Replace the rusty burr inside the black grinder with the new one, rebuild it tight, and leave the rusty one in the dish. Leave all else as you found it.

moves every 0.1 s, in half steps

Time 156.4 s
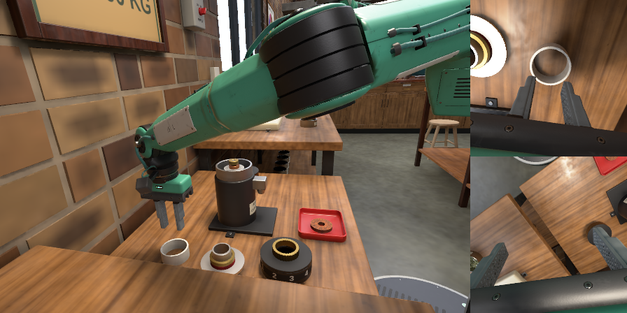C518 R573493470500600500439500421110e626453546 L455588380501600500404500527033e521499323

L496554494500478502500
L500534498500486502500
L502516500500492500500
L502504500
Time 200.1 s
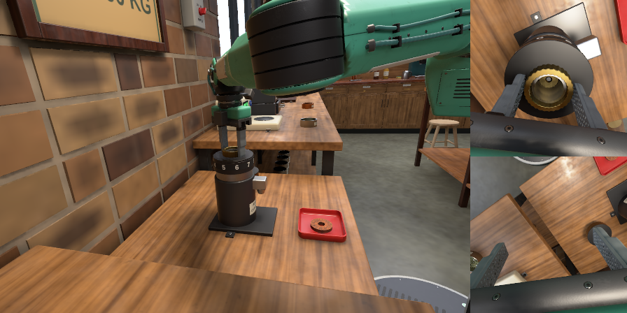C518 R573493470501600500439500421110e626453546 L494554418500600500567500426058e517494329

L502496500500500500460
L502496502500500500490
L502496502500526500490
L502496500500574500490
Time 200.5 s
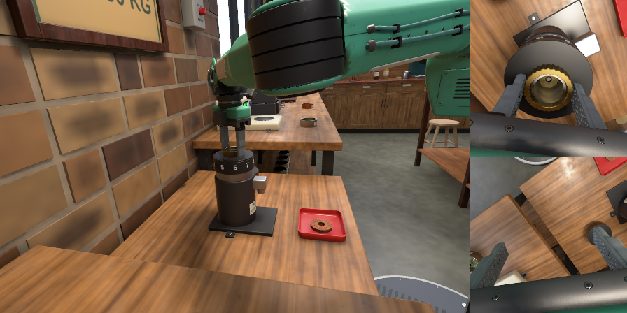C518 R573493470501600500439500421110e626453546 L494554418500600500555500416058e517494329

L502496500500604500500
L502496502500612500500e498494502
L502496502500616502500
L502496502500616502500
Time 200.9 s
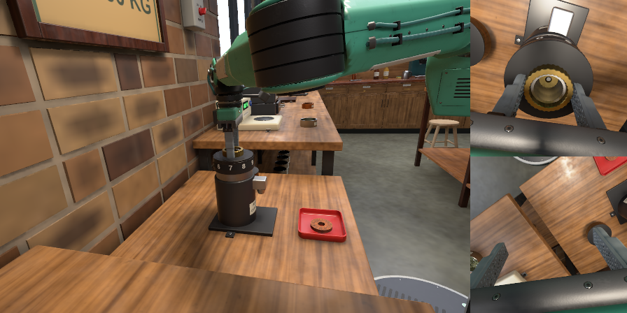C518 R573493470501600500439500421110e626453546 L494554418500600500471500404058e517493329

L502496502500612502500
L502496502500614502500e498494502
L502496502500614502500
L502496502500616502500
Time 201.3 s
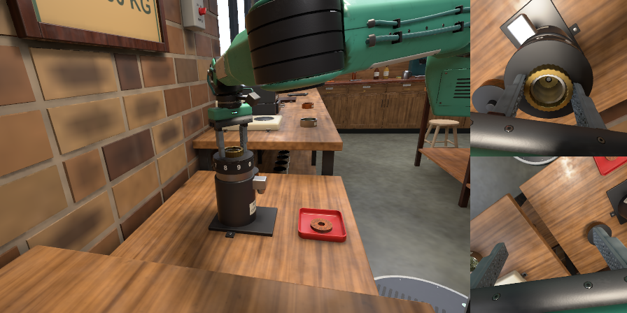C518 R573493470501600500439500421110e626453546 L494554418500600500408500461058e517492329

L502496504500614502500
L502496504500614502500e496496508
L504496504500614502500
L504496504500614502500
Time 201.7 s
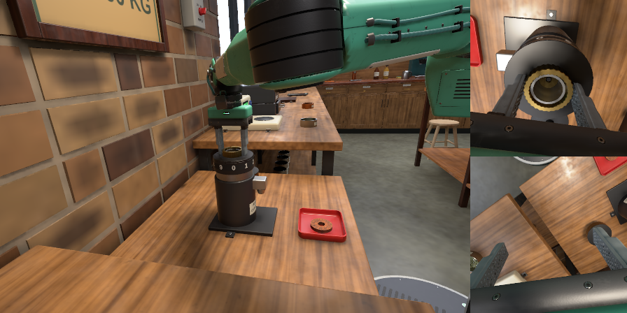C518 R573493470501600500439500421110e626453546 L494554418500600500411501545058e517492329

L504496504500616502500
L504496504500616502500e498492502
L504496502502616502500
L504496502502614502500
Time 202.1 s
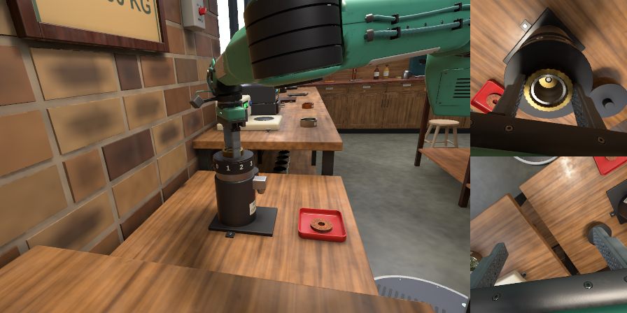C518 R573493470501600500439500421110e626453546 L493554418500600499479501598058e517491329

L504496502502614502500
L504496502502614500500
L504496502502590500500
L504496502500546500500
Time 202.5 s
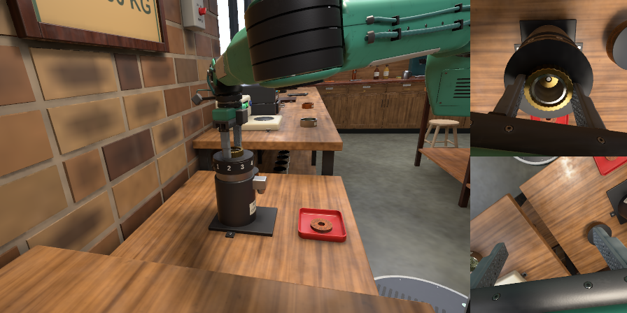C518 R573493470501600500439500421110e626453546 L494554418500600500547500588057e517491329

L504496502500514502490e498494502
L504496502500506502490
L504496502500506500490
hold
hold
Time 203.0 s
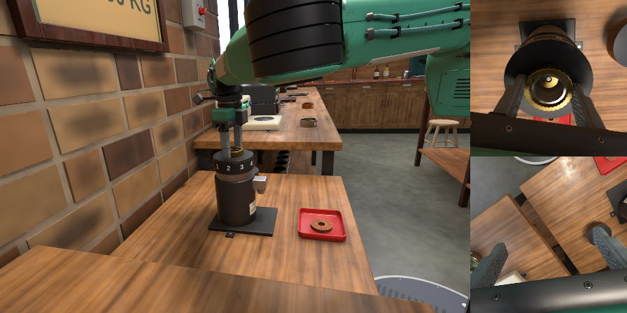C518 R573493470501600500439500421110e626453546 L494554418500600500547500588057e517491329

L504496502500540500500
L504496502500570500500
L504498502500556500490
L504498502500526500490
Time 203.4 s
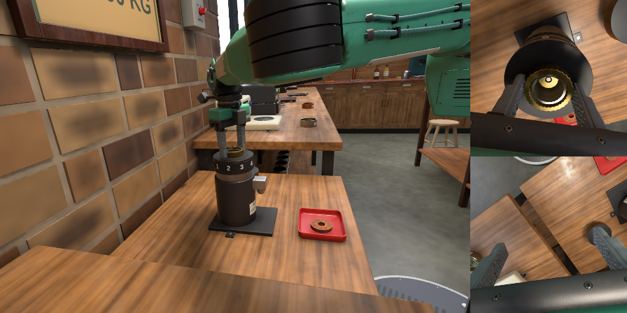C518 R573493470501600500439500421110e626453546 L493554418500600500572500570059e517491329

L504498500500510500490
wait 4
L504498500500504500540
L504498500500504500540
L504498500500504500540
L504498500500504500540
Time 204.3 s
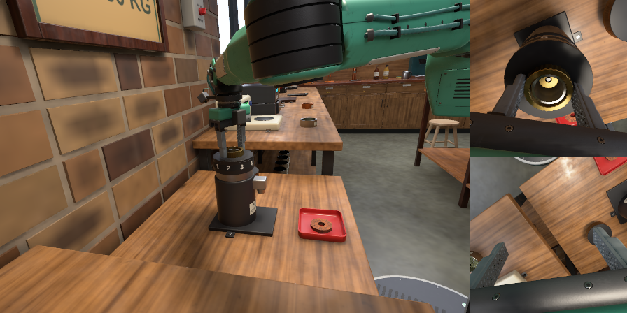C518 R573493470501600500439500421110e626453546 L494554418500600500573500569058e517491329

L504498500500504500540
L504498500500504500540
L504496500500502500522
hold
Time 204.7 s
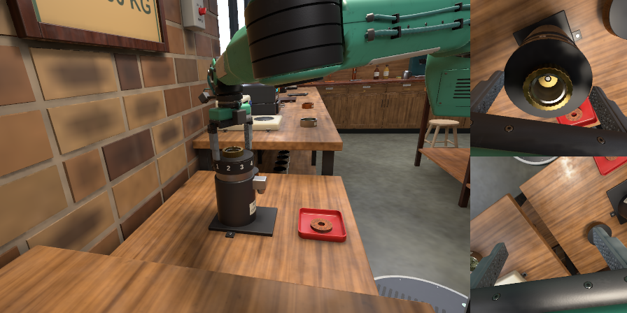C518 R573493470501600500439500421110e626453546 L494554418500600500574500568110e517491329

L502494502
L502490502
L502482500
L502470500
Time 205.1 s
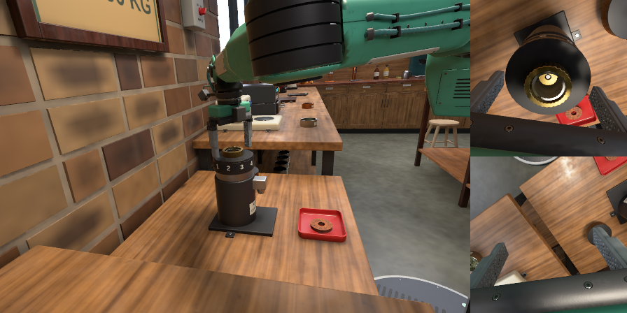C518 R573493470501600500439500421110e626453546 L494551418500600500574500568110e517490329

L508462512500494506500
L520456532498482516500
L531464556498472524500e477488552
L543480576498466530500e469490580
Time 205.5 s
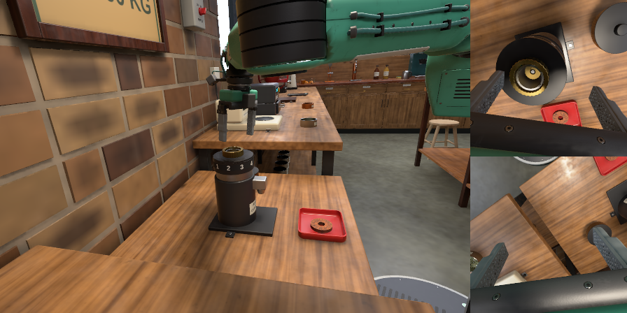C518 R573493470501600500439500421110e626453546 L498544427487599498561510578110e514488335

L549496591500462534500e467502600
L549510593502462534500
L547526590506462534500
L543540584508462534500
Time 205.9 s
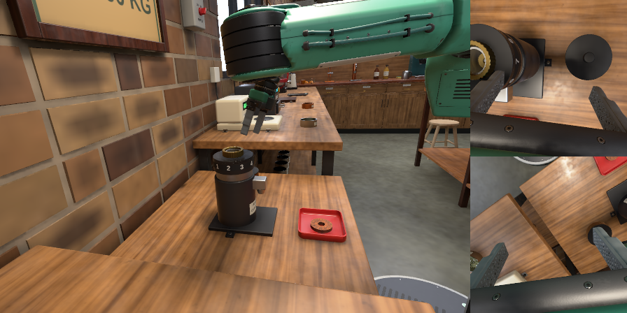C518 R573493470501600500439500421110e626453545 L508548447463592492532521592110e508490359

L537550578510464536500
L531564574514464536500
L523576562516466536500
L513586548516468538500
